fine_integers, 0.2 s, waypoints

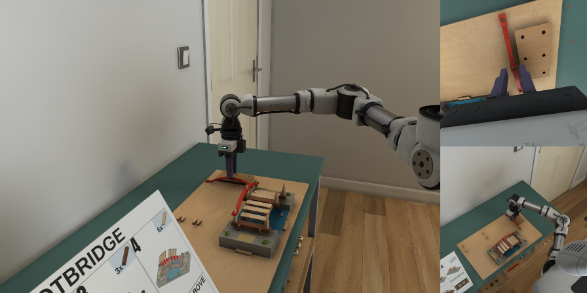R 785 -182 60, 0 0 -100, 2 -100 0, 25. Base. Camera 416 765 529, 37 -86 -35, -92 -39 -3
78502,-18241,6025,31383,256,-55,2474,0,0,0

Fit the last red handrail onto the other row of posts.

78402,-18341,4825,31383,258,-58,2474,-3,-3,0
